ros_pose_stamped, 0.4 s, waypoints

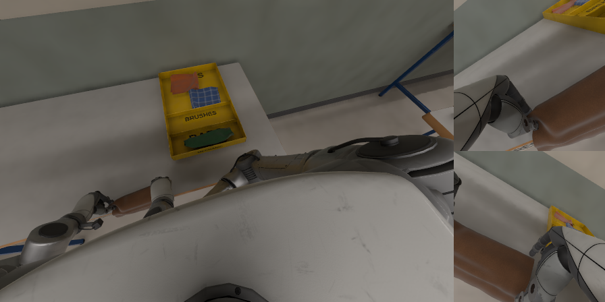R 304 188 838, 14 13 -98, 99 -2 14, 50, tips 11 5 134, 16 96 136, 6 48 80, -11 43 71. L 322 399 817, 1 -7 -100, -99 -11 0, 0, tips 17 -40 135, 18 -54 135, 7 -48 68, -11 -47 60. Base. Camera 112 -16 1461, 42 -14 -90, -31 -95 0
right_pose: {position: {x: 0.3037, y: 0.1882, z: 0.8385}, orientation: {x: 0.709, y: 0.699, z: 0.097, w: 0.005}}
right_gripper: {position: 0.0503}
right_thumb: {thumb_x: 0.0112, thumb_y: 0.0053, thumb_z: 0.1341}
right_index: {index_x: 0.0164, index_y: 0.0960, index_z: 0.1358}
right_middle: {middle_x: 0.0065, middle_y: 0.0475, middle_z: 0.0805}
right_ring: {ring_x: -0.0110, ring_y: 0.0433, ring_z: 0.0712}
left_pose: {position: {x: 0.3223, y: 0.3994, z: 0.8173}, orientation: {x: 0.746, y: -0.665, z: 0.026, w: 0.025}}
left_gripper: {position: 0.0000}
left_thumb: {thumb_x: 0.0168, thumb_y: -0.0405, thumb_z: 0.1352}
left_index: {index_x: 0.0182, index_y: -0.0538, index_z: 0.1352}
left_middle: {middle_x: 0.0070, middle_y: -0.0484, middle_z: 0.0679}
left_ring: {ring_x: -0.0107, ring_y: -0.0471, ring_z: 0.0602}
base: {forward: 0.0000, left: 0.0000, turn_left: 0.000}

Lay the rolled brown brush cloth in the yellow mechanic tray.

right_pose: {position: {x: 0.3149, y: 0.1522, z: 0.8354}, orientation: {x: 0.699, y: 0.712, z: 0.064, w: -0.011}}
right_gripper: {position: 0.0505}
right_thumb: {thumb_x: 0.0109, thumb_y: 0.0051, thumb_z: 0.1340}
right_index: {index_x: 0.0165, index_y: 0.0962, index_z: 0.1358}
right_middle: {middle_x: 0.0065, middle_y: 0.0475, middle_z: 0.0804}
right_ring: {ring_x: -0.0110, ring_y: 0.0433, ring_z: 0.0713}
left_pose: {position: {x: 0.3223, y: 0.3995, z: 0.8169}, orientation: {x: 0.746, y: -0.665, z: 0.026, w: 0.025}}
left_gripper: {position: 0.0006}
left_thumb: {thumb_x: 0.0236, thumb_y: -0.0865, thumb_z: 0.1094}
left_index: {index_x: 0.0280, index_y: -0.0124, index_z: 0.1073}
left_middle: {middle_x: 0.0070, middle_y: -0.0483, middle_z: 0.0676}
left_ring: {ring_x: -0.0107, ring_y: -0.0472, ring_z: 0.0602}
base: {forward: 0.0000, left: -0.0002, turn_left: 0.000}
